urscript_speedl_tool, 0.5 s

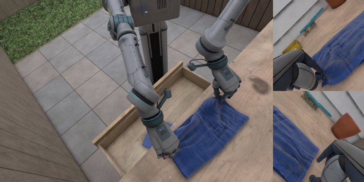R 4 580 150, -10 99 -6, 57 1 -82, 18, tips 15 22 122, 15 73 123, 6 36 87, -8 32 78, -18 32 70. L 227 594 338, 1 100 -1, -55 1 83, 0, tips 20 -45 122, 22 -61 122, 6 -34 73, -8 -29 64, -17 -31 57. Camera 799, -14 82 56, 99 17 0

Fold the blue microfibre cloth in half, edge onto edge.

speedl(in_tool([0.000, 0.000, 0.000, 0.00, 0.00, 0.00]), a=5) # right
rq_move(207) # right
set_thumb([0.000, 0.000, 0.000]) # right
set_index([0.000, 0.000, 0.000]) # right
set_middle([0.000, 0.000, 0.000]) # right
set_ring([0.000, 0.000, 0.000]) # right
set_little([0.000, 0.000, 0.000]) # right
speedl(in_tool([-0.001, -0.004, 0.033, 0.01, -0.01, 0.00]), a=5) # left
rq_move(255) # left
set_thumb([0.000, 0.000, 0.000]) # left
set_index([0.000, 0.000, 0.000]) # left
set_middle([0.002, 0.002, -0.006]) # left
set_ring([0.000, 0.000, 0.000]) # left
set_little([0.001, 0.000, -0.002]) # left
